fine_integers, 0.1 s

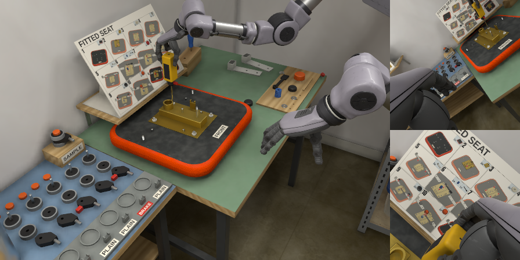R 663 -339 253, 0 0 -100, 79 -61 0, 35, tips 21 19 125, 23 70 125, 5 68 125, -12 43 56, -28 40 50. L 474 325 325, 6 6 -100, -74 67 0, 96, tips 15 12 123, 26 -105 124, 5 -106 125, -16 -106 122, -40 -102 103. Base. Camera 819 894 893, -15 -77 -62, -98 22 -3
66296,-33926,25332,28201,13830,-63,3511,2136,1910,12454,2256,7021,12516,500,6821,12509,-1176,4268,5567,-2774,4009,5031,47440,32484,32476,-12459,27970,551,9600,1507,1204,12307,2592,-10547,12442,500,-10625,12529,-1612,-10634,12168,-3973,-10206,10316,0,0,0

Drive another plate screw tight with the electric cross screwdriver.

66404,-33977,25635,27922,14391,-69,2011,2331,5986,10948,2058,4941,11838,500,5262,11813,-1161,4231,5601,-2743,3976,5053,47484,32468,32476,-12459,27967,548,9600,1500,1194,12310,2591,-10540,12445,500,-10616,12531,-1612,-10632,12169,-3972,-10201,10319,7,-1,0
